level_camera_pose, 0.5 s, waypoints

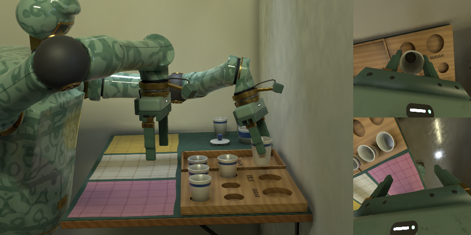R -55 300 1094, 0 100 0, -20 0 -98, 110. L 216 354 1265, 31 94 -14, -43 1 -90, 53. Base. Camera 467, -1 21 98, 100 4 0
R486575523500600500480500402110 L554588566531594486457501410053 B500500500

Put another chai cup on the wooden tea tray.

L542589544529594481444501417051
